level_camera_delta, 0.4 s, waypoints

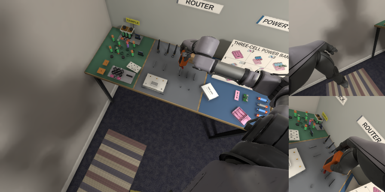R 224 648 497, 0 100 2, -16 -2 99, 36, tips 15 22 124, 23 72 125, 5 73 125, -13 73 122, -33 68 110. L -243 692 -223, 1 95 30, 92 11 -37, 96, tips 15 12 123, 26 -105 124, 5 -106 125, -16 -106 122, -40 -102 103. Base. Camera 909, 0 93 36, 100 0 0

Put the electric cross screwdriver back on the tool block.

R610483603501539500485t502532489i499482495m500489497r499495499l500500500 L500500500500500500500 B500500500
